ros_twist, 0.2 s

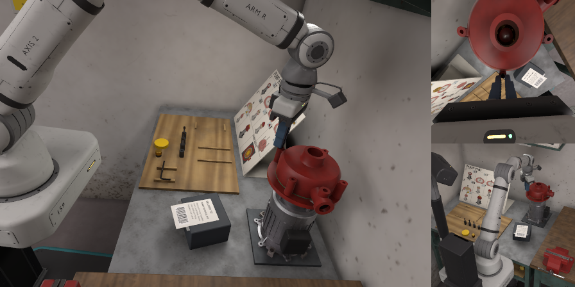R 665 100 293, 0 0 -100, -51 -86 0, 8. Base. Camera 507 -429 637, 1 82 -58, 99 7 11

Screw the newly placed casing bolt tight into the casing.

twist: {linear: {x: 0.008, y: 0.008, z: 0.000}, angular: {x: -0.01, y: 0.01, z: -1.89}}
gripper: {position: 0.000}
cmd_vel: {linear: {x: 0.000, y: 0.000}, angular: {z: 0.00}}
